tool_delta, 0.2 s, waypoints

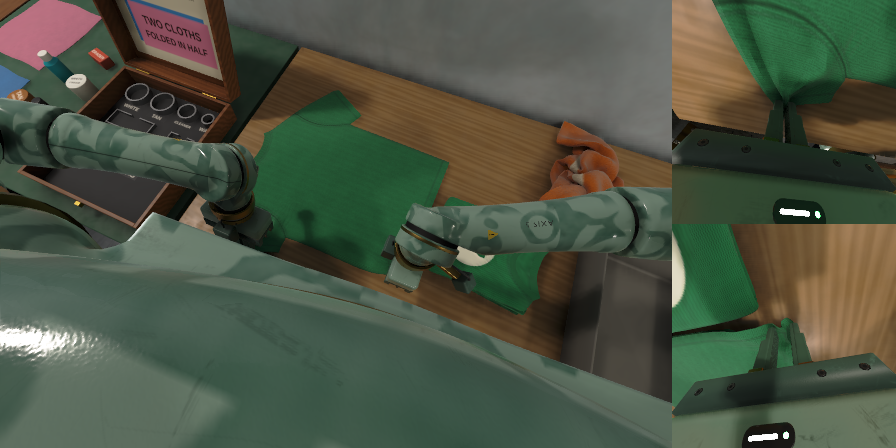R 125 539 117, 1 100 1, -40 1 -92, 18. L -182 531 158, -11 96 -24, 92 0 -39, 5. Base. Head 20 69. Camera 554, 0 93 36, 100 0 0

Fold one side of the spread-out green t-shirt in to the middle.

R501496502500500500491 L500500500500500500502 B500500500
